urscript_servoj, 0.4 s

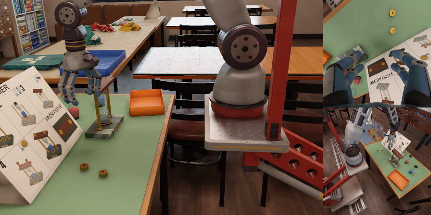R joints -4 25 116 0 39 -57, 742 33 985, 0 0 -100, 49 87 0, 70, tips 19 -43 146, 18 43 146, -18 43 146, -18 -43 146. Torso joints 460. Base. Camera 369 939 1337, 12 -91 -39, -99 -12 -3
servoj([-0.0671, 0.4449, 2.0215, 0.0050, 0.6749, -0.9902])
rq_move(113)
set_thumb([0.019, -0.043, 0.146])
set_index([0.018, 0.043, 0.146])
set_middle([-0.018, 0.043, 0.146])
set_ring([-0.018, -0.043, 0.146])
set_torso([0.460])
set_base([0.000, 0.000, 0.0000])

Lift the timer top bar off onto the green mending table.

servoj([0.1689, 0.3896, 1.9809, 0.0043, 0.7731, -0.5815])
rq_move(112)
set_thumb([0.019, -0.044, 0.146])
set_index([0.018, 0.044, 0.146])
set_middle([-0.018, 0.042, 0.146])
set_base([0.000, 0.000, 0.0001])
